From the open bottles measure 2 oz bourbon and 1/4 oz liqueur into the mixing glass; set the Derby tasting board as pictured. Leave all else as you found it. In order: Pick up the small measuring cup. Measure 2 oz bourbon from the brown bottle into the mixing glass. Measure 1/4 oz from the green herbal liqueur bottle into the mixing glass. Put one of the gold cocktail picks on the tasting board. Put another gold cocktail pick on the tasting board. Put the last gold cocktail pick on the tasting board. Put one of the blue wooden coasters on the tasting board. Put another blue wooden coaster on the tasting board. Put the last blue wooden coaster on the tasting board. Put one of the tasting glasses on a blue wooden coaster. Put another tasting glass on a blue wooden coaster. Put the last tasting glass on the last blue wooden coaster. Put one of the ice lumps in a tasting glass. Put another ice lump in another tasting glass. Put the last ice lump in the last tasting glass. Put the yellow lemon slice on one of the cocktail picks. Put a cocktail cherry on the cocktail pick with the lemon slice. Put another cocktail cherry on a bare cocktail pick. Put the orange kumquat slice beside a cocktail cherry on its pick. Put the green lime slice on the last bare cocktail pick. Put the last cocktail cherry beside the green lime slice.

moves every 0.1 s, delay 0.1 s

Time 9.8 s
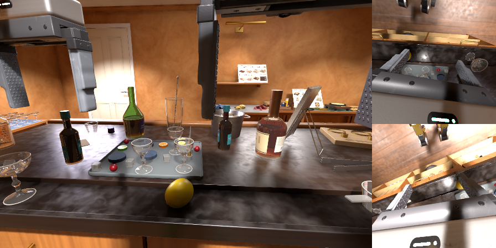C516 R523509283500600500402500522110e580476244 L456511306500600500402500522110e408483259 E513516

hold
R500498500 L500498500
R500492500e500492500 L500492500e500492500
R500485500e500484500 L500485500e500484500
R500478500e500479500 L500479500e500479500
R500474500e498478500 L500474500e502477500
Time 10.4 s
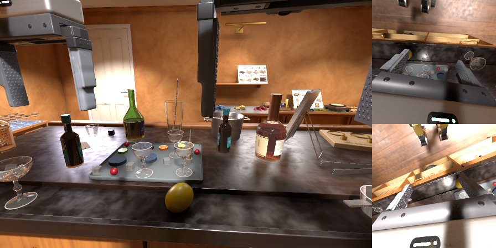C516 R523508283500600500402500522110e580477244 L456511306500600500402500522110e409484259 E513516

R500474500e498478500 L500474500e502477500
R500478500e500479500 L500477500e501479500
R500480500e500480500 L500480500e500480500
R500481500e500480500 L500481500e500480500
R500481500e501480500 L500481500e499480500
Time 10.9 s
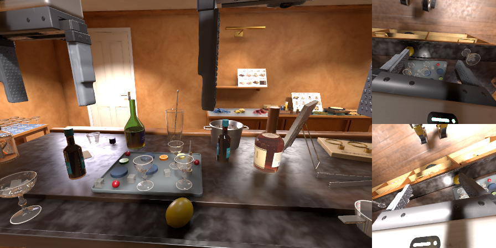C516 R523507283500600500402500522110e579476243 L456509306500600500403500522110e409483259 E513516

R500479500e500479500 L500479500e500479500
R500479500e500479500 L500479500e500479500
R500480500e500479500 L500480500e500479500
R500484500e502480500 L500484500e498481500
R500491500e502485500 L500491500e497486500
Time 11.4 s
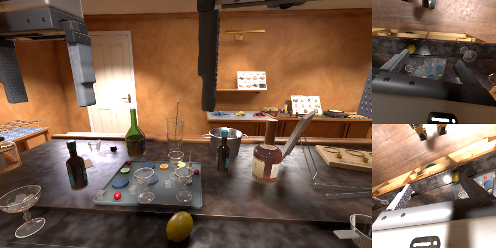C516 R523507283500600500402500522110e579476243 L456509306500600500402500522110e409483259 E513516

hold
hold
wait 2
R500499500
E500494
E500477
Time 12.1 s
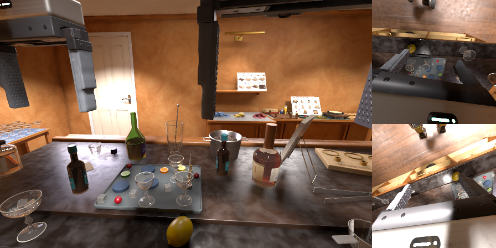C516 R523509283500600500402500522110e580476243 L456511306500600500402500522110e408483259 E513516

E500451
E495426
E450441
E402465
E361488
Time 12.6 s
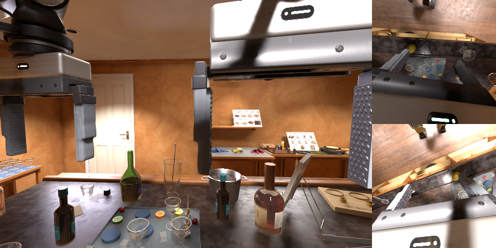C502 R521514284500600500402500518110e579481247 L453517305500600500402500518110e407488256 E511502

E341496
E334499
E349511
E401552
E449582
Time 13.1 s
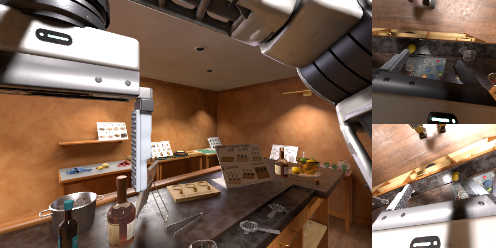C500 R475515279500600500419500442110e542482295 L412517245500600500418500442110e416489178 E465500

E482591
E495574
E499545
hold
hold
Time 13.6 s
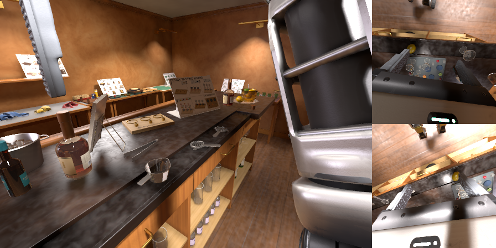C522 R466506273500600500430500429110e529473300 L411508228500600500430500429110e425480163 E455522

hold
hold
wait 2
E502500
E516500
E537500
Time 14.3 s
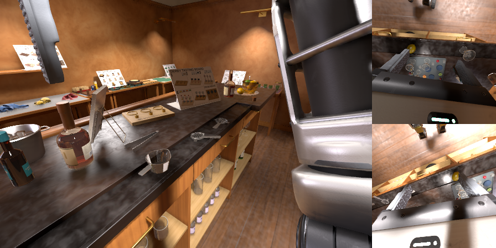C524 R466506273500600500429500429110e530472300 L411508229500600500429500429110e425479163 E455524

E553500
E551500
hold
hold
hold
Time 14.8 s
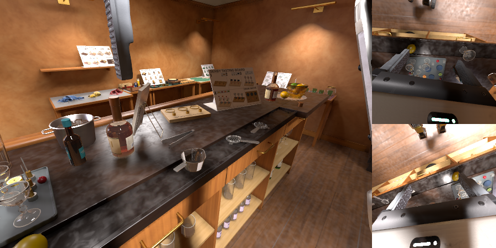C524 R477506280500600500416500446110e545472293 L413508249500600500416500446110e413479182 E468524

hold
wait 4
R499500499499500501500
R496501497497500503500
R493501494494499505500e503501503
R490501491492499507500e504501503
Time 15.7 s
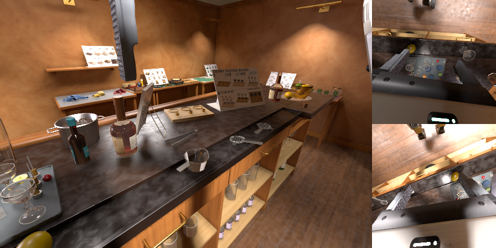C524 R477506280498600498415497447110e546473293 L413508250500600500415500447110e413479183 E468524

R488499489490499509500e505502504
R485498486487500511500e507503506
R483495485485500513500e508504507
R480491484483501515500e509504507
R478487483481502517500e510505508
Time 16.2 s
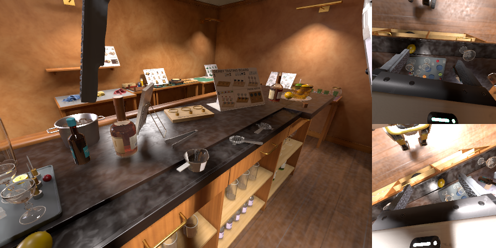C524 R470505273481596478419472449110e549474295 L413508250500600500415500447110e413479183 E468524

R477481484479504519500e512506509
R476475487477506520500e513507510
R475468492475508521500e513508510
R475463499474510521500e514509511
R476458508473513521500e515510511
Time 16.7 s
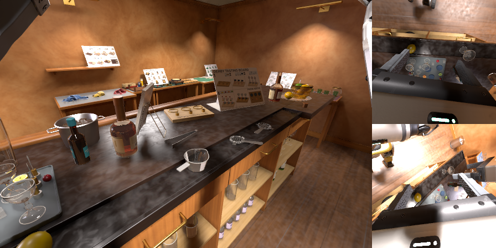C524 R458493266448568448433430476110e555477300 L413508250500600500415500447110e413479183 E468524

R478455518472516521500e516510511
R481455529472519520500e517511510
R485457541471522519500e517512510
R489461553471525517500e517513510
R494469564471527514500e517513510
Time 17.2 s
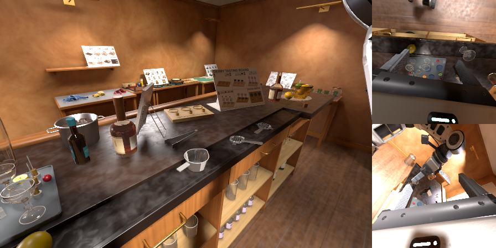C524 R447470277415514448465413534110e563482305 L413508250500600500415500447110e413479183 E468524

R500479572471528512500e516513509
R506491578471529509500e516513508
R512504581471530505500
R518515580472530502500
R523527576472529499500e514514505
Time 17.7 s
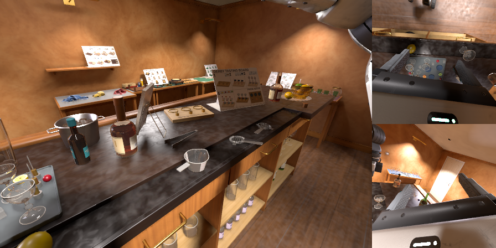C524 R447462316402481501511443581110e571490310 L413508250500600500415500447110e413479183 E468524

R527537569473528497500e513515506
R530546562474526494500e513514505
R533549552476524493500e512511503
R535553542477522491500e511511502
R534553532479520490500e510510502
